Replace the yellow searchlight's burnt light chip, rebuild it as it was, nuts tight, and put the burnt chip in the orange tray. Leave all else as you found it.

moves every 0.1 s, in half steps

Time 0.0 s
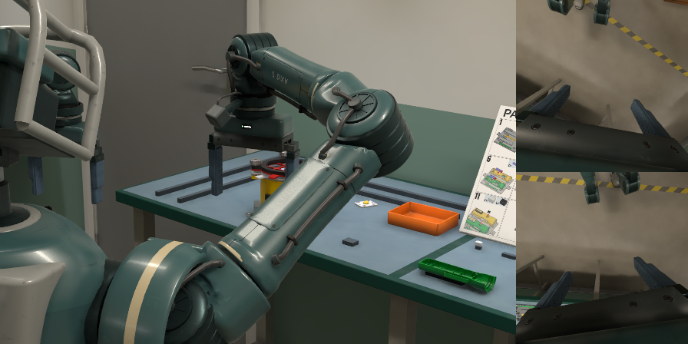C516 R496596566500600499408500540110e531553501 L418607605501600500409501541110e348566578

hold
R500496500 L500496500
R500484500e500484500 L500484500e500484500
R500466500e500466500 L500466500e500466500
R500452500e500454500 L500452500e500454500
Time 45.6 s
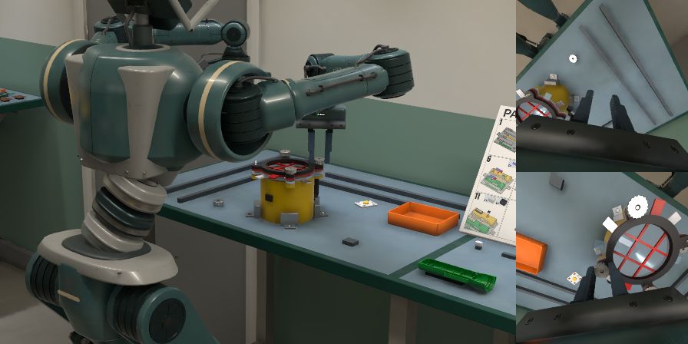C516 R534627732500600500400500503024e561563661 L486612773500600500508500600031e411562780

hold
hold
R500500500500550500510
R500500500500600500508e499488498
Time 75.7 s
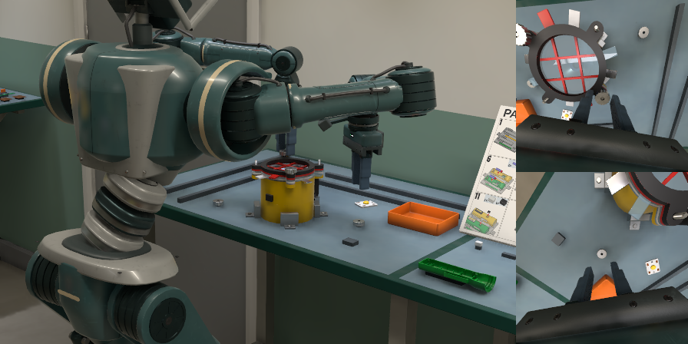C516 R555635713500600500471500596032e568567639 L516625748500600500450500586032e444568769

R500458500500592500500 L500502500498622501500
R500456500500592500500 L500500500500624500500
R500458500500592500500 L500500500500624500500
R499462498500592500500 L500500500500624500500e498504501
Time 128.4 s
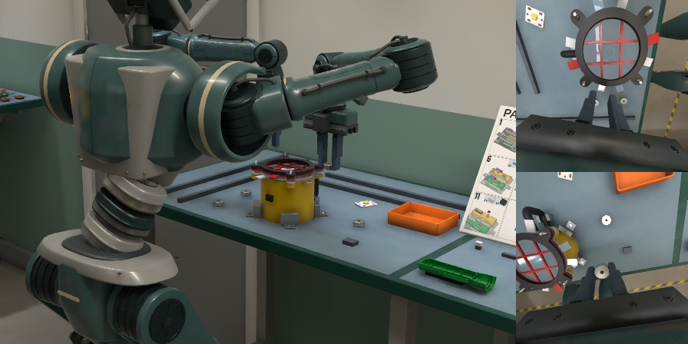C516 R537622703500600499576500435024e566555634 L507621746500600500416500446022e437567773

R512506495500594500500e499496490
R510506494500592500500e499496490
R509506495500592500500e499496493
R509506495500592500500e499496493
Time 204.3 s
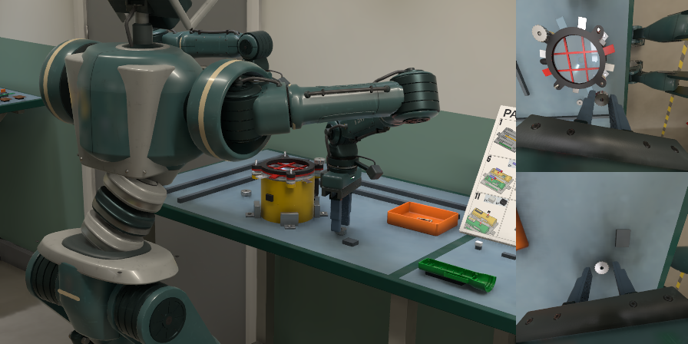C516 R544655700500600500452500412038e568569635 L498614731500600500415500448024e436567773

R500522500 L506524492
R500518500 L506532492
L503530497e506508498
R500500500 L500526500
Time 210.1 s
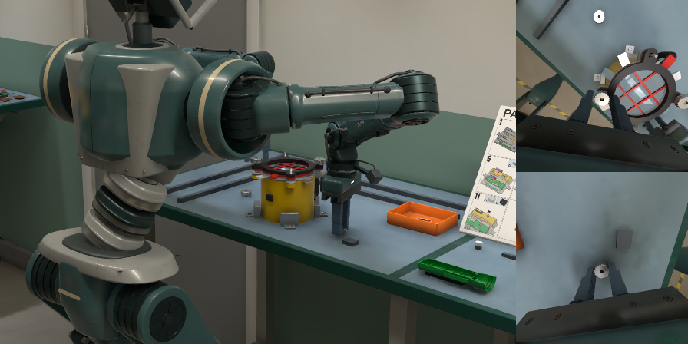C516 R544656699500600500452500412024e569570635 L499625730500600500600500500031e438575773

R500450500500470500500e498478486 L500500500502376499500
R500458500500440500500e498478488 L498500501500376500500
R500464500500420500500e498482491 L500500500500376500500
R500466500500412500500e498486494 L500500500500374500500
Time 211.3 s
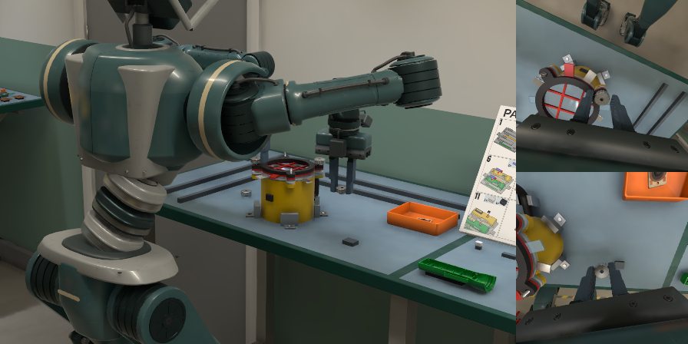C516 R544634700500600500591500458024e568561630 L499625730500600500416500554031e437573773

R500470500500406500500 L500500500502374499500e502492499
R500470500500408500500 L500500500500392500490
R500470500500406500500 L500500500500474500500
R500470500500406500500e498490494 L500500500500566500500
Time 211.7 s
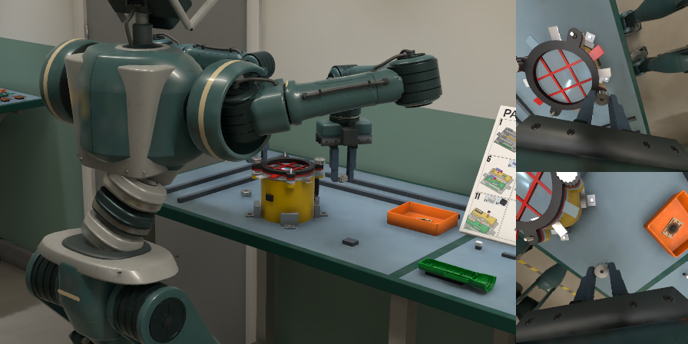C516 R544627699500600500595500532024e567560628 L499625730500600500401500483025e438572773

R502470499502408499500e496488495 L500500500500614500500
R500472497499408498500 L500500500498624501500
R500474494500408500500 L500500500498624501500
R502478493500406500500 L500500500498624501500e500502500
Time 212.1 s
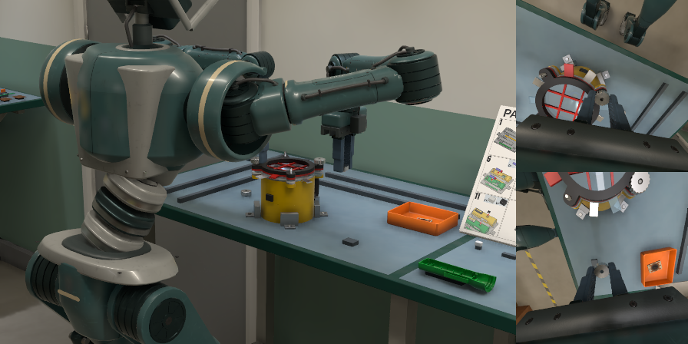C516 R544622699500600500561500579024e567559627 L499625730500600500416500554024e437574773

R501480492500408500500 L500500500500624500500
R502480490499406498500 L500500500500626500500
R503482487500408500500 L500500500500624500500
R503482485500406500500 L500500500500624500500
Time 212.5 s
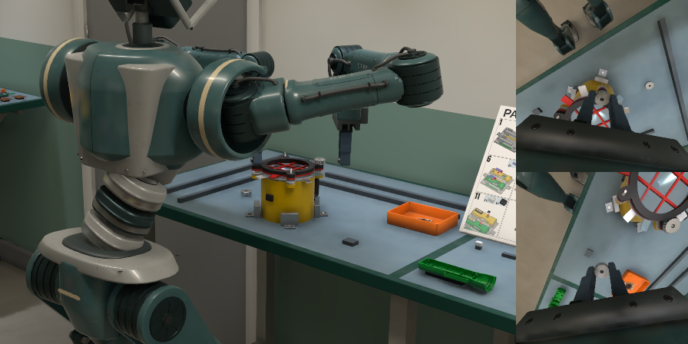C516 R545617697500600500490500599024e567559624 L499625730501600500501500600024e437574773

R503484482500406500500e498502478 L500500500501624502500e501498502
R502486480499406498500e498498478 L500500500501624502500
R504488476499408498500e498502476 L500500500501624502500
R504490476500408500500e498506473 L500500500498626501500
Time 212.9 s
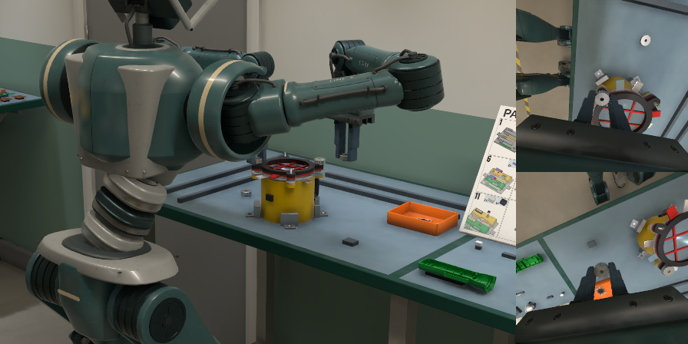C516 R545614693500600500430500571024e567560620 L499625730500600500579500561024e437574773

R505494475500414500500e497508474 L500500500498624501500
R504496476500426500500 L500500500500624500500
R501498486500456500500 L500500500500624500500
R500500494500482500500 L500500500501624502500
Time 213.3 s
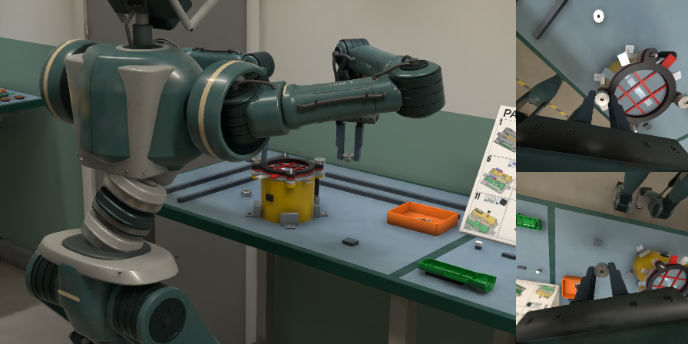C516 R546613688500600500405500530024e566562615 L499625730500600500599500488024e437575773

L500500500501624502500e503500500
L500500500500624500500
L500500500498624501500
L500500500498624501500e501498502
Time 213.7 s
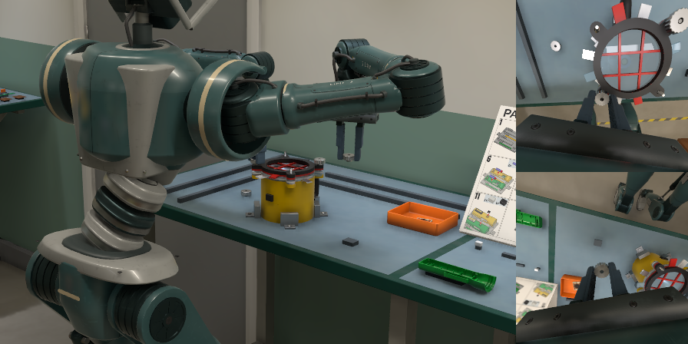C516 R546613688500600500404500526024e566562615 L499625730500600500542500409024e438576773

L500500500500624500500
L500500500500616500500
L500500500500576500500
hold
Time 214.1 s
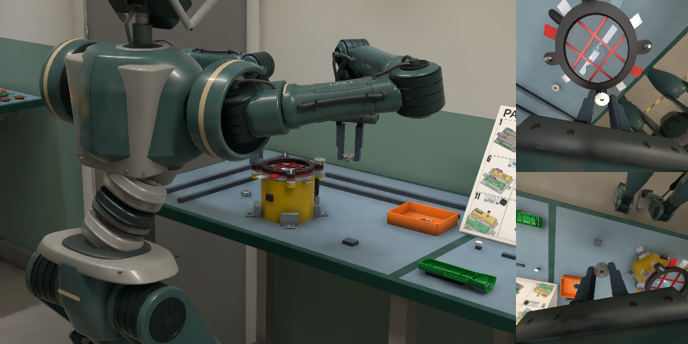C516 R546613688500600500404500527024e566562615 L499625730500600500471500404024e438576773

hold
hold
L500500500500450500510
L500500500500400500507e501496502
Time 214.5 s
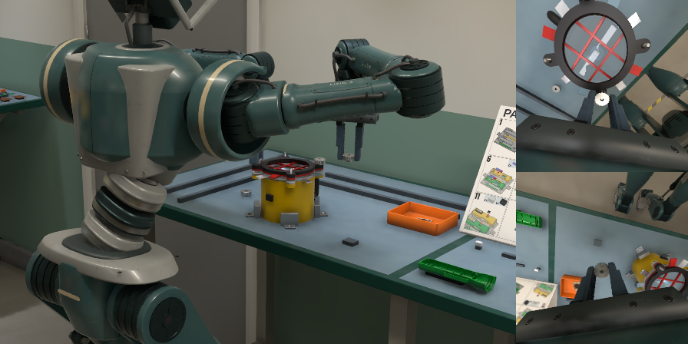C516 R546613688500600500404500527024e566562615 L499625730500600500469500405024e438576773

L500500500500378500500
L500500500500376500500
L500500500500376500500e501498502
L500500500502374499500
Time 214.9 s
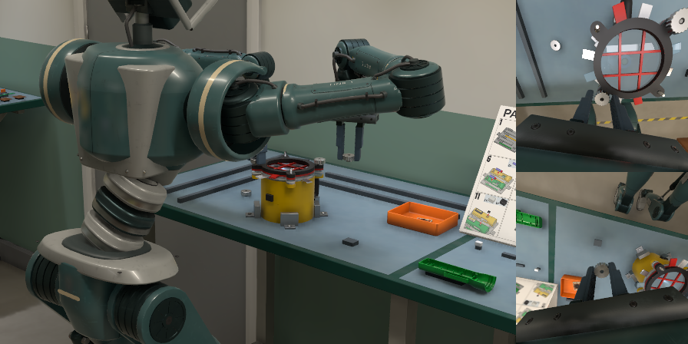C516 R546613688500600500404500527024e566562615 L499625730500600500562500421031e438576773

L500500500502374499500
L500500500500376500500e501496502
L500500500500376500500
L500500500500374500500
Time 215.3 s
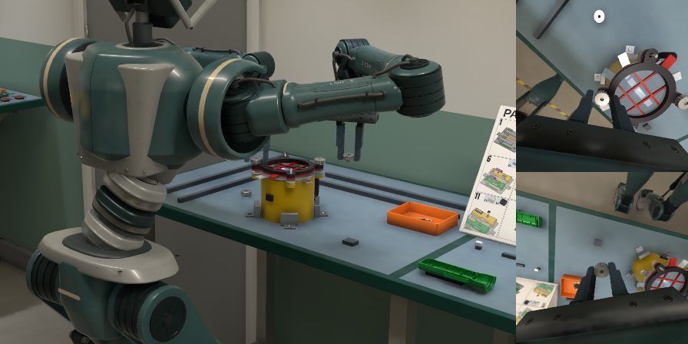C516 R546613688500600500404500527024e566561615 L499625730500600500600500500031e438575773

Re499500498 L500502500500376500500e498496501
L500500500502376499500
L500498500502376499500
L500498500500376500500
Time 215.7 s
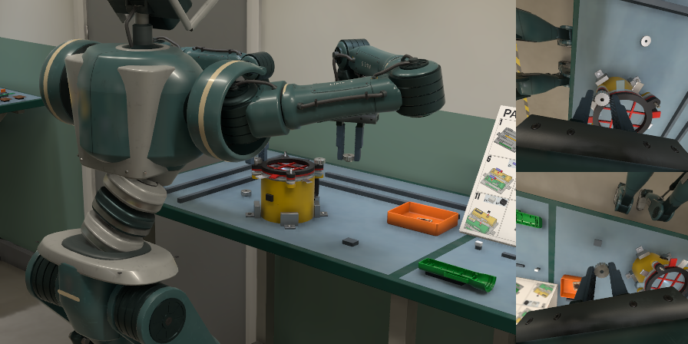C516 R546613688500600500404500527024e566561615 L499625729500600500562500578031e438574773

L500500500500376500500e500496500
L500502500500376500500
L500500500502376499500
L500500500502376499500e500496500
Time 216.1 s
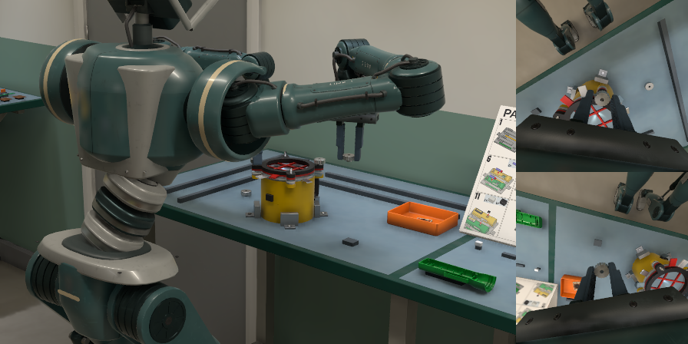C516 R546613688500600500404500527024e566561615 L499626730500600500478500598031e438574773

L500500500499376498500
L500500500499376498500
L500500500500376500500e500496500
L500500500500376500500
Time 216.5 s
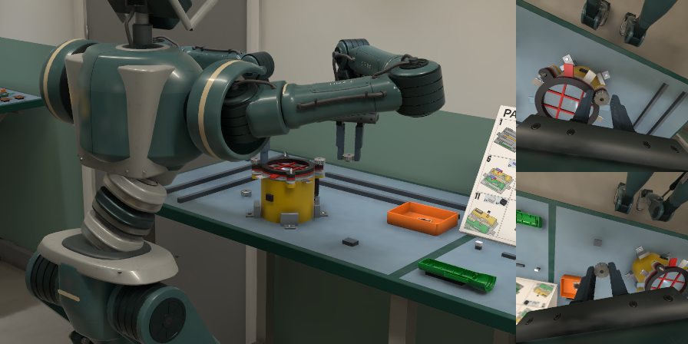C516 R546613688500600500404500527024e566561615 L499625730500600500416500554031e437573773

L500500500502374499500
L500500500502392499490e502492499
L500500500500476500500
L500500500498566501500
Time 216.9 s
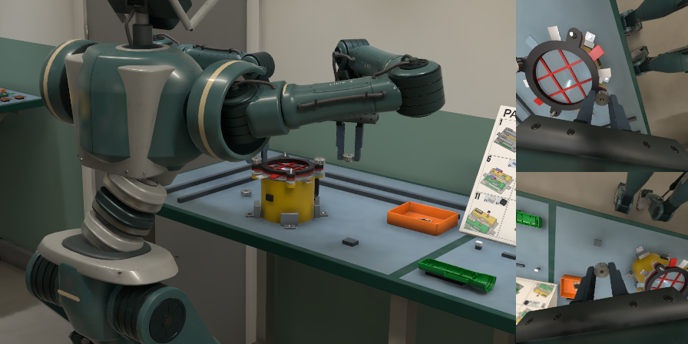C516 R546613688500600500404500527024e566561615 L499625730500600501401500483025e438572773

L500500500498614501500
L500500500500622500500
L500500500500624500500e500500500
L500500500500626500500
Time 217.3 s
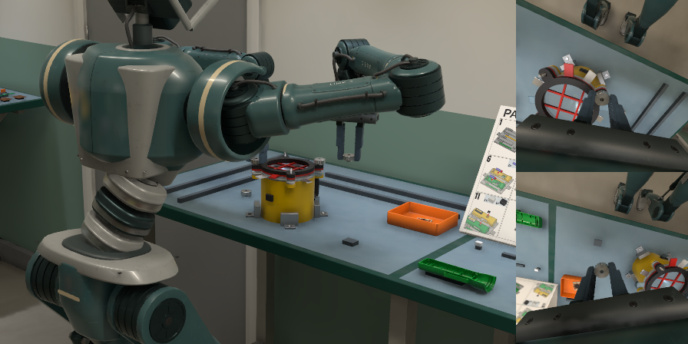C516 R546613688500600500404500527024e566561615 L499626730500600500422500563024e437574773

L500500500500624500500
L500500500500624503500
L500500500500624503500
Re498500501 L500500500500624500500e500498500
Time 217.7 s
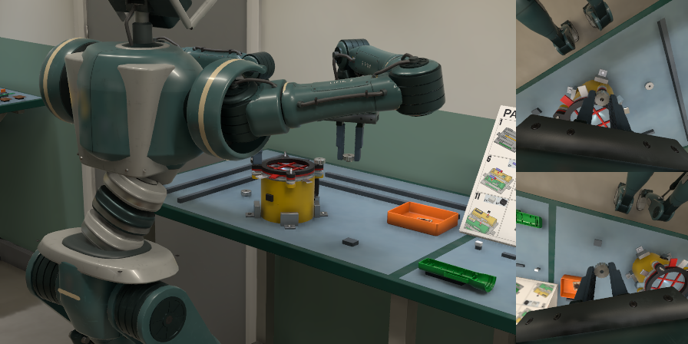C516 R546613688500600500404500527024e566561615 L499626730500600500501500600024e438575773

L500500500500624500500
L500500500500624500500
L500500500500624500500
L500500500500626500500e502498499
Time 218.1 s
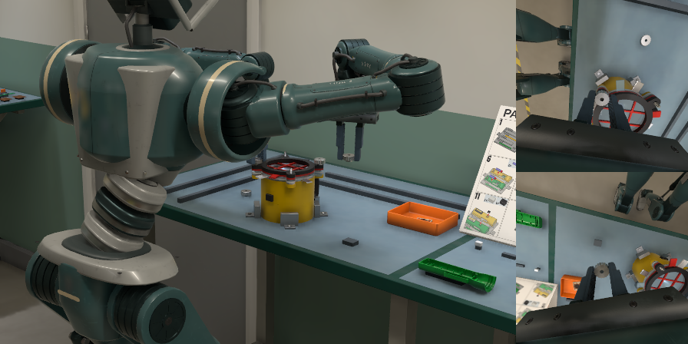C516 R546613688500600500404500527024e566561615 L499626730500600500579500561024e437575773

Re501506502 L500500500500624503500
L500500500501624502500
L500500500500622500500
L500500500498624501500
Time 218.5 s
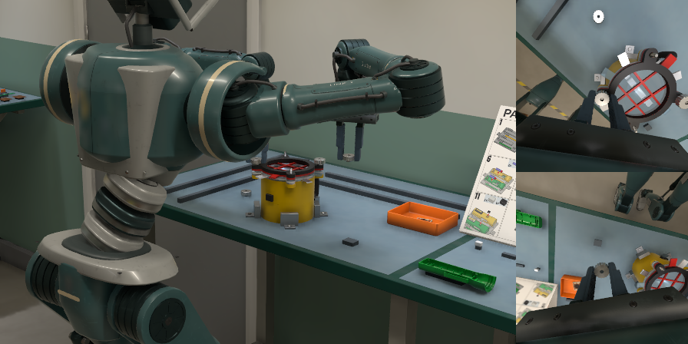C516 R546613688500600500404500527024e566562615 L499626730500600500597500477024e438575773

L500500500498624501500
L500500500500626500500e502498499
L500500500500624500500
L500500500500624500500
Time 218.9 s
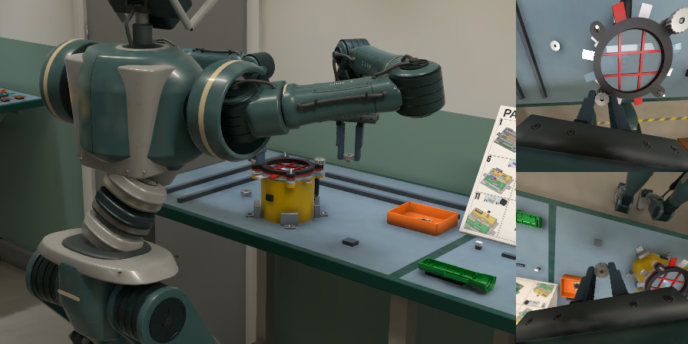C516 R546613688500600500404500527024e566561615 L499626730500600500542500409024e438576773

L500500500500624500500
L500500500500616500500e501498502
L500500500500574500500
L500500500500530500500
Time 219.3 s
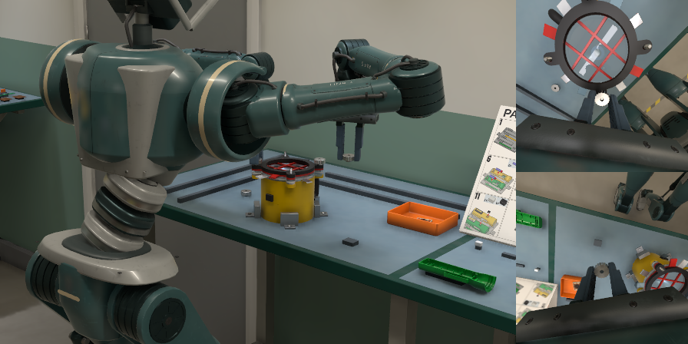C516 R546613688500600500404500527024e566562615 L499626730500600500469500405024e437576773

hold
hold
L500500500500448500510
L500500500500398500507
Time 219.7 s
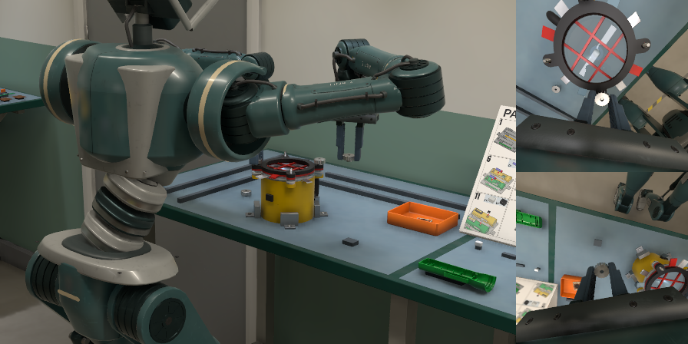C516 R546613688500600500404500527024e566561615 L499626730500600500478500402025e438576773

L500500500500378500500e501498502
L500500500500376500500
L500500500500376500500
L500500500500376500500e501496502
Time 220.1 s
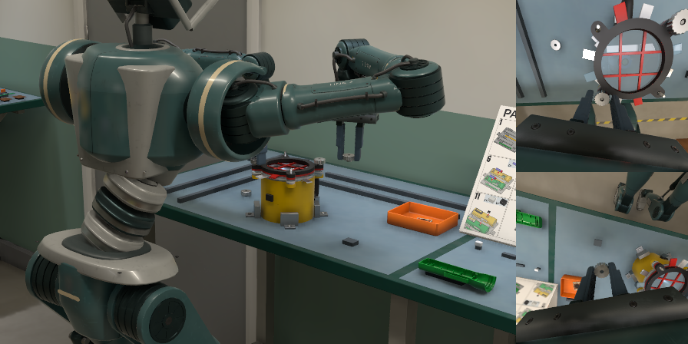C516 R546613688500600500404500527024e566561615 L499626730500600500553500415031e438576773

L500500500502376499500
L500500500502376499500
L500500500500376500500e501498502
L500500500500376500500
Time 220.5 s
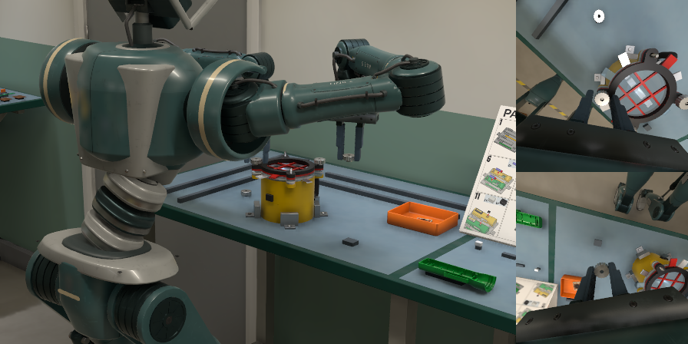C516 R546613688500600500404500527024e566561615 L499626730500600500600500500031e438575773

L500500500500376500500
Re498500501 L500500500500374500500e498494501
L500500500502376499500
L500500500502376499500
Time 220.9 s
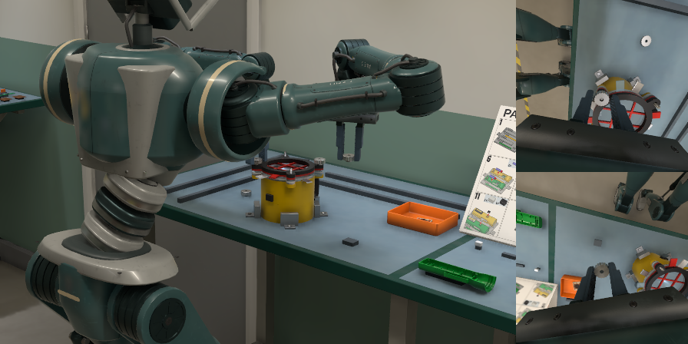C516 R546613688500600500404500527024e566561615 L499626730500600500563500578031e437574773

L500500500500376500500
L500500500499376498500e500498500
Re501506502 L500500500500376500500
L500500500500376500500e502492499
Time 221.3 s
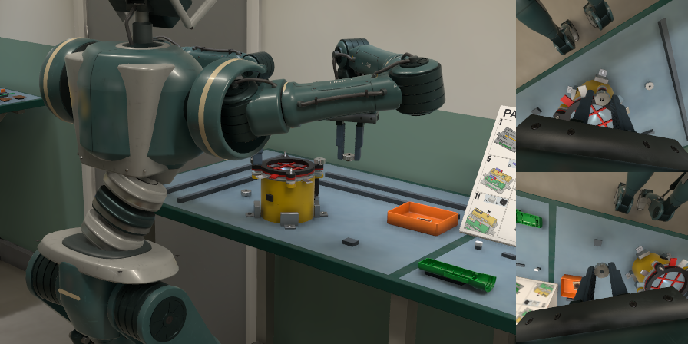C516 R546613688500600500404500527024e566561615 L499626730500600500478500598031e437574773

L500500500500374500500
L500498500502376499500
L498500501502376499500
L500500500500378497500e500496500
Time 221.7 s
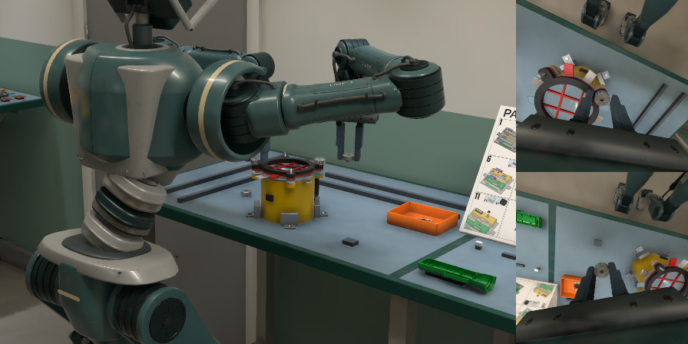C516 R546613688500600500404500527024e566562615 L499626730500600500410500543031e438574773

L500500500499376498500
L500500500500394500490
L500502500500476500500
L500500500500566500500e499496498
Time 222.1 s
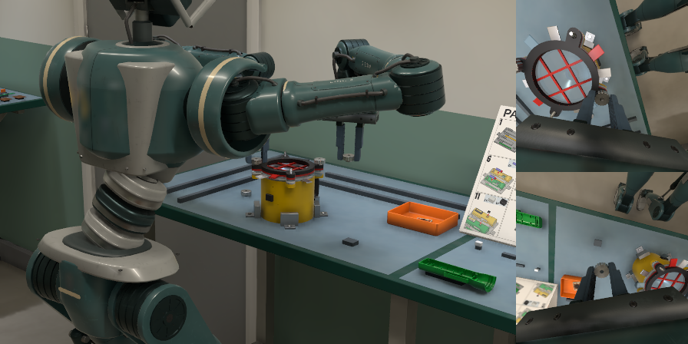C516 R546613688500600500404500527024e566561615 L499626730500600500401500483025e438573773

L500500500500614500500
L500500500500622500500
L500500500498626501500
L500500500498626501500e500500500
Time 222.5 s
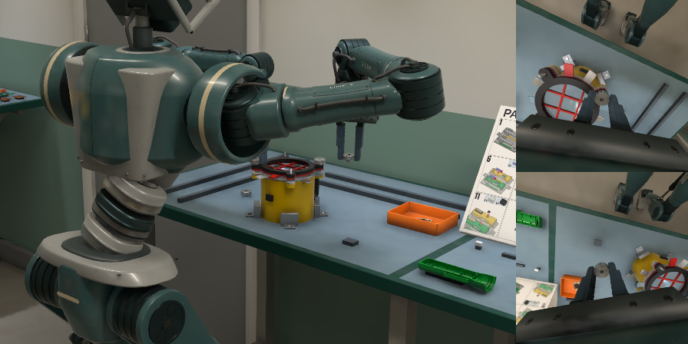C516 R546613688500600500404500527024e566562615 L499626730500600500423500563025e437574773

L500500500501624502500
L500500500500624500500
L500500500500624500500
L500500500500624500500e500498500
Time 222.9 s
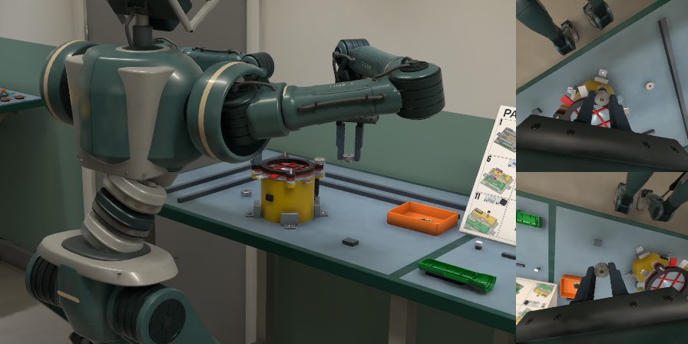C516 R546613688500600500404500527024e566562615 L499626730500600500490500599025e437575773

L500500500501624502500
L500500500501624502500
L500500500500624500500
L500500500498624501500
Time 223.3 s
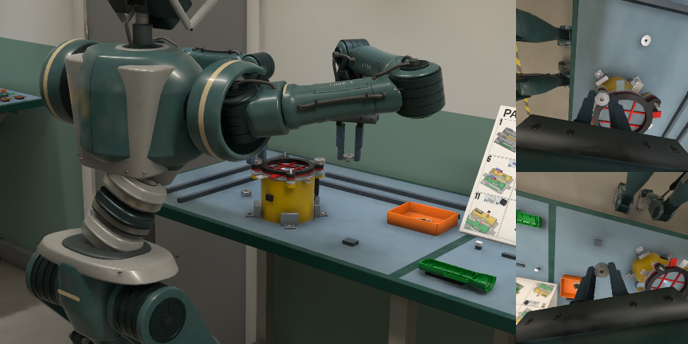C516 R546613688500600500404500527024e566562615 L499626730500600500571500570025e437575773

L500500500498626501500e502500499
L500500500500626500500
L500500500500624500500
L500500500500624500500
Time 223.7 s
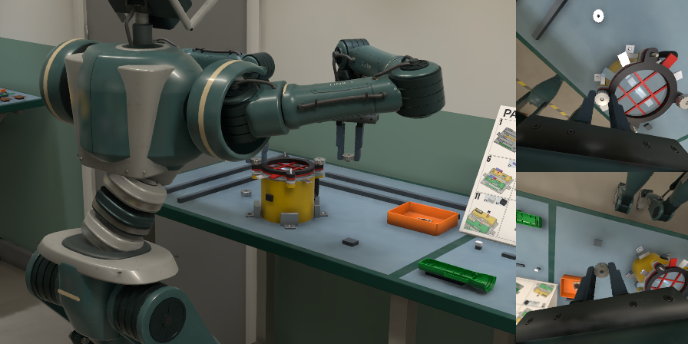C516 R546613688500600500404500527024e566562615 L499626730500600500597500476025e437575773

L500500500500624500500e501498502
L500500500500624500500
L500500500500624500500
L500500500500624500500
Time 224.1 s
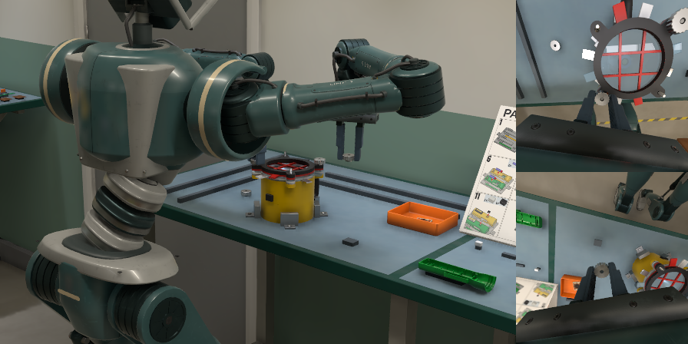C516 R546613688500600500404500527024e566562615 L499626730500600500552500415025e437576773

L500500500501624502500
L500500500501616502500e503496500
L500500500500574500500
L500500500500530500500
